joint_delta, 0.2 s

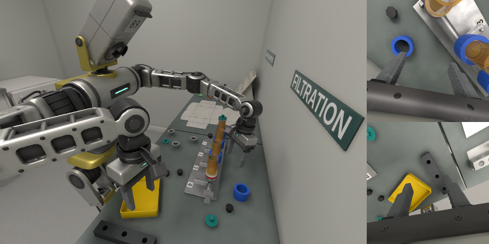R joints 112 72 -102 123 -80 94 66, 351 -290 243, 0 0 -100, -25 -97 0, 55. L joints 90 5 -99 43 -76 86 -106, 564 52 150, -11 -8 -99, -60 80 0, 75. Torso joints 419. Base. Camera 534 -532 594, -27 84 -46, 95 31 1

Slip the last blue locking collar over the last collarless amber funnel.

R500501500500500500499500 L486462509412515480667500 B500500500
